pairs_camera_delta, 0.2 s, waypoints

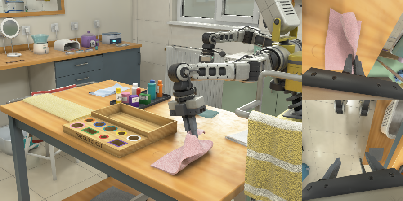R 307 -134 1951, -1 95 30, -38 28 -88, 75. L 135 113 1155, 21 97 14, 76 -7 -64, 7. Base. Camera 553, 1 -95 -31

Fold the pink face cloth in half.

R: position x=+0 y=+0 z=+0 | L: position x=-10 y=+11 z=+11 rotation rx=-1.5 ry=+0.5 rz=-1.6 grip=+1 | base forward=+0 left=+0 turn_left=+0.0
